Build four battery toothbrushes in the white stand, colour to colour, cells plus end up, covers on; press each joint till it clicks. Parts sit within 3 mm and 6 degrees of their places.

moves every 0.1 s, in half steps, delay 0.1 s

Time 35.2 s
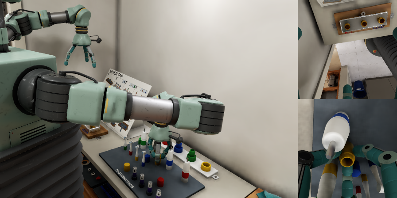C520 R518638456500600500407500464021t500481646i516509646m484509646e540561391 L416565553500600500585500448142t500582647i571459647m429459647e356519518

R498472499
R498442499t500509496i488493493m512493494
R500404497t500508496i489494494m510494495e506444495
R504376498t500507497i491495496m508495496
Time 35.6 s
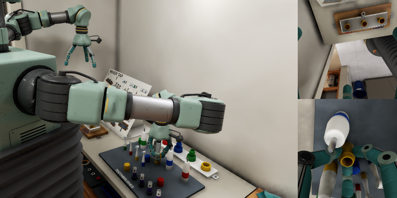C520 R518631456500600500406500465019t500482646i515508646m485509646e540557390 L416565553500600500585500448142t500582647i571459647m429459647e356519518

R518362496t500506497i492496496m507495496
R538366496
R573394493i492496496
R604432491i491496496
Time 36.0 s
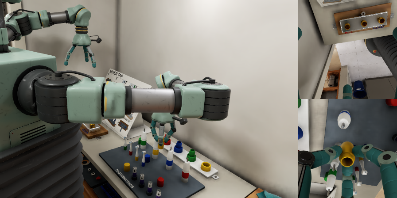C520 R523611456500600501407500465020t500482646i515509646m484509646e541546387 L416565553500600500585500448142t500582647i571459647m429459647e356519518

R624478488t500508496i489494494m510494495
R633516490t500509496i488494494m511493495
R633544490i488493494m511493494
R628564489t500510496m512493494
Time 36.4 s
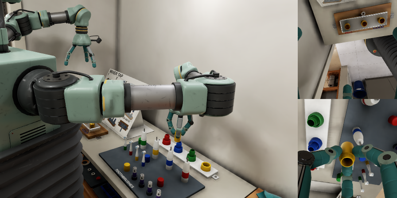C520 R541610454499600500407499465020t500482646i515509646m484509646e542545383 L416565553500600500585500448142t500582647i571459647m429459647e356519518

R621576489
R613582490
R594580491
R572568494
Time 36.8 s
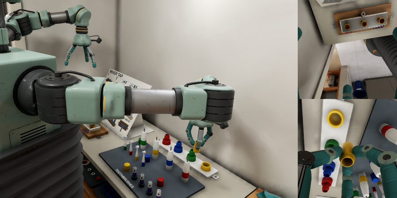C520 R562623453499600500407499464019t500482646i515509646m485509646e541551386 L416565553500600500585500448142t500582647i571459647m429459647e356519518

R544546495t500508496m511493494
hold
Rt500508497i489494495m510493495
hold
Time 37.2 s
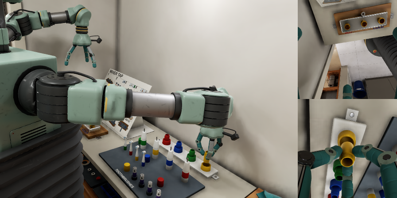C520 R568630452500600500407500464019t500482646i515509646m485509646e541555388 L416565553500600500585500448142t500582647i571459647m429459647e356519518

Rt500509496i488493493m511493494
hold
Rt500508497i490495495m509494496
R497500498500500497500
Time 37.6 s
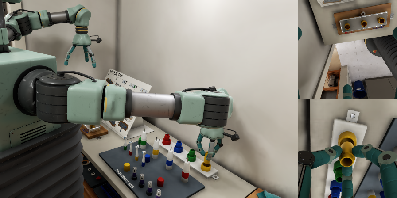C520 R568630452500600500407500464019t500482646i515508646m484509646e541555388 L416565553500600500585500448142t500582647i571459647m429459647e356519518

R497504498t500508496m510494495
R497516498500500497500t500508496
R497528498t500507497i491495496m509495496
R498536499
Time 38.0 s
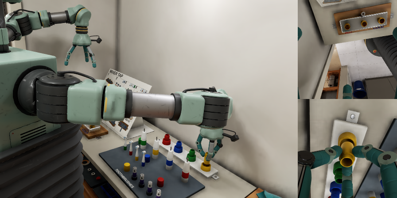C520 R568631452501600500407501464020t500482646i515509646m484509646e541556388 L416565553500600500585500448142t500582647i571459647m429459647e356519518

R498538499t500508497i490494495m510494495
R498528499
hold
R497504498i491494495m509494495
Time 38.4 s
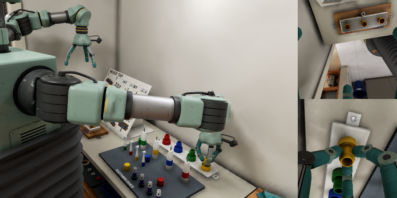C520 R568637452501600500407501464020t500482646i515509646m484509646e541559389 L416565553500600500585500448142t500582647i571459647m429459647e356519518

hold
Rt500507497i491495496m508495496
hold
Rt500505498i493497497m506496497
Rt500502499i498499499m502499499
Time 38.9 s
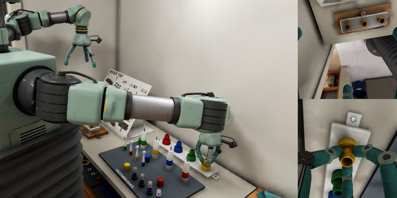C520 R568637452501600500407501464022t500481647i516509646m483509646e541559389 L416565553500600500585500448142t500582647i571459647m429459647e356519518

R498496499t500499500i501500500m499500500
Rt500498500i502501500m498501500
R497492498t500497500i503501500m497501500
R497468498t500496500i504502500m496502500
R492438494t500493500i506504500m494504500
R476408479
R457392458500498500500i504503500
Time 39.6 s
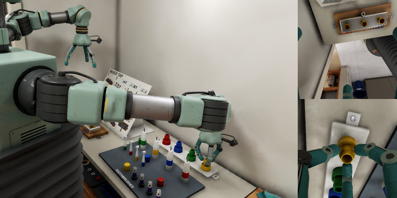C520 R567632452501600500407501464033t500475647i521512646m479512646e541555386 L416565553500600500585500448142t500582647i571459647m429459647e356519518

R432402434
R414420415500496500500
R399448401499496502500
R392468394499496502500
